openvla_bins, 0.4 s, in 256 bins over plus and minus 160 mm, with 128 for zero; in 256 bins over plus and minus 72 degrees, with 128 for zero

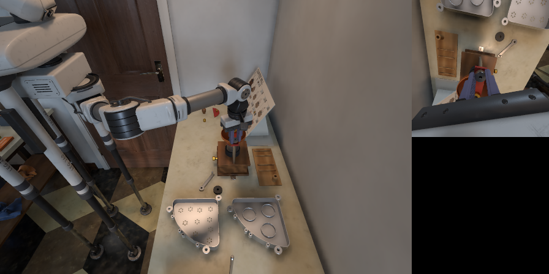R 118 9 813, 5 74 67, -93 28 -25, 22. Base. Camera 786, -5 -74 -67

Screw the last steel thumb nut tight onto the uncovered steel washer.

128 128 128 132 195 188 1 128 128 128
